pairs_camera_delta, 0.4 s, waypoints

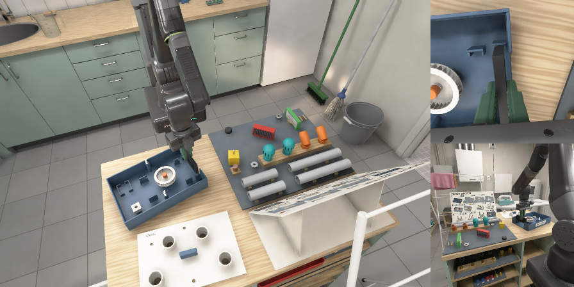R -101 40 930, 5 67 74, 84 -43 33, 11. Base. Camera 800, -5 -67 -74

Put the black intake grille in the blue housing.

position x=+1 y=+10 z=+11 rotation rx=-0.2 ry=+0.1 rz=+0.0 grip=-11 | base forward=+0 left=+0 turn_left=+0.0
